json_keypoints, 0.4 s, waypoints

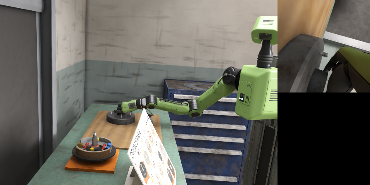R 610 -540 892, 38 -85 -38, 92 40 1, 41, tips 13 5 124, 15 78 126, 6 45 65, -10 42 58. Base. Camera 973 1010 1380, -29 -93 -22, -96 28 6
{"arm": {"points": [564.6, -437.9, 937.4, 581.5, -551.8, 891.7, 637.7, -527.3, 892.6], "thumb": [12.9, 4.9, 123.9], "index": [14.8, 77.5, 126.1], "middle": [6.2, 44.9, 64.8], "ring": [-9.8, 41.9, 57.6]}, "base": [0.0, 0.0, 0.000]}

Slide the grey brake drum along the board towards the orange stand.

{"arm": {"points": [564.7, -433.8, 937.4, 574.6, -549.9, 890.5, 642.6, -520.7, 891.1], "thumb": [14.8, -0.2, 123.9], "index": [14.9, 92.2, 125.4], "middle": [6.3, 43.6, 73.5], "ring": [-9.8, 40.5, 65.5]}, "base": [-0.2, 0.0, -0.001]}
